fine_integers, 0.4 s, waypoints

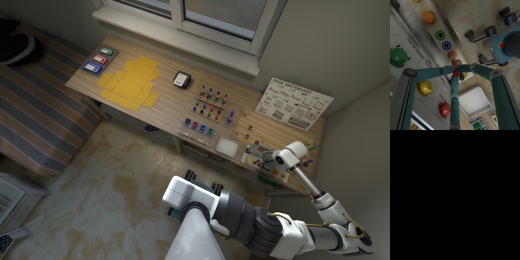R 402 -304 153, -4 10 -99, -47 87 11, 8, tips 0 -9 199, 9 5 200, -10 6 201. Base. Camera 25 13 1253, 33 16 -93, 42 -91 -1
40196,-30356,15315,7685,-30252,-1732,820,0,-888,19920,945,542,20049,-1025,568,20084,0,0,0

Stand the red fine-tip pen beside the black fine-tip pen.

40282,-30147,14887,7683,-30254,-1731,0,0,-248,19767,77,104,19746,-252,51,19815,2,15,0
